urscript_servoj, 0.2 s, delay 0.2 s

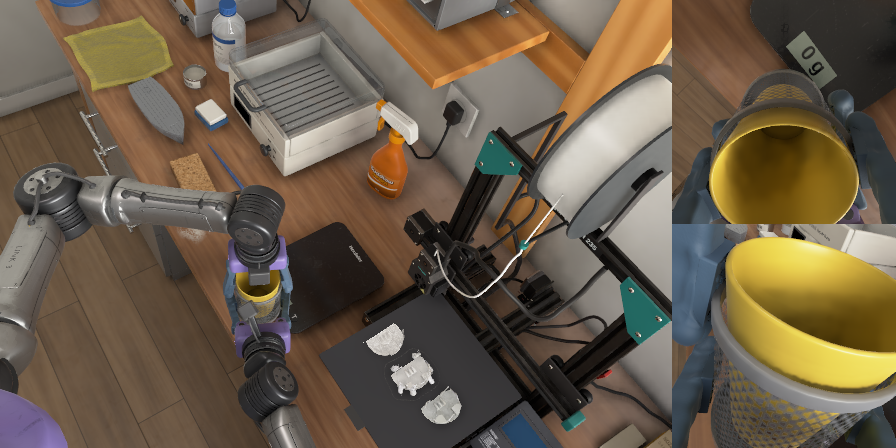R joints 61 -11 -88 73 -163 26 -133, 461 319 86, 39 85 -34, 91 -42 0, 81. L joints 68 57 -60 108 82 -104 112, 459 315 134, 0 0 -100, 91 -42 0, 83. Torso joints 143. Camera 226 -116 1090, 36 41 -84, 83 -54 10
servoj([1.0644, -0.1960, -1.5422, 1.2772, -2.8402, 0.4611, -2.3189]) # right
rq_move(47) # right
servoj([1.1878, 1.0025, -1.0496, 1.8926, 1.4338, -1.8162, 1.9556]) # left
rq_move(44) # left
set_torso([0.143])

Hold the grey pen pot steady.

servoj([1.0652, -0.1964, -1.5426, 1.2755, -2.8399, 0.4609, -2.3182]) # right
rq_move(82) # right
rq_move(0) # left
